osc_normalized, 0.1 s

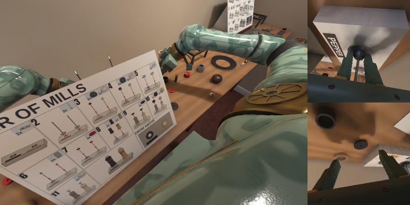R 485 -337 89, 45 41 -80, -67 74 0, 79. L 549 -27 56, -5 -60 -80, 100 -10 0, 23. Base. Head -39 53. Camera 147 -47 427, 47 -38 -80, -63 -78 0

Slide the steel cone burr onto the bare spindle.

[0.000, 0.000, 0.000, 0.000, 0.000, 0.000, -0.43, 0.000, -0.003, 0.000, 0.000, 0.000, 0.000, 1.00, 0.000, 0.000, 0.000, 0.000, 0.000]
